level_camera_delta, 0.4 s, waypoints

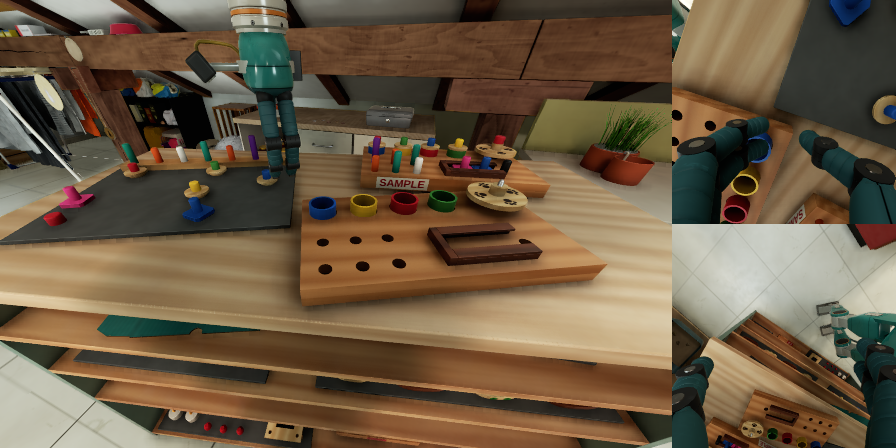R 386 -98 -123, -1 100 1, -85 0 -53, 126, tips 0 -75 146, 12 74 147, -12 74 147. L -84 126 333, -1 100 -1, -38 1 92, 27, tips 0 23 145, 12 -22 147, -12 -22 147. Base. Head 46 36. Camera 238, 0 59 81, 100 0 0

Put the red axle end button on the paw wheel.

R500500500500500500500 L348500496501513500499t500500500i500500500m500501500 B500500500 E500500
